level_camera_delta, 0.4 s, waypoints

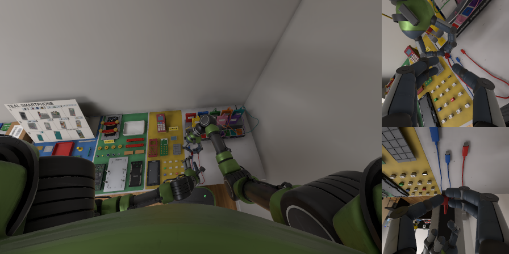R 9 850 273, -7 87 -49, 100 9 3, 4, tips 0 -11 128, 12 8 130, -12 12 131. L 7 793 200, 1 58 82, 66 61 -44, 25, tips 0 22 145, 12 -20 147, -12 -21 146. Base. Head 3 62. Camera 953, 0 88 47, 100 0 0

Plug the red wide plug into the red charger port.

R496482477479502503497t500502499i500500500m500498499 L500500500500500500501t500500500i500500500m500500501 B500500500 E500500
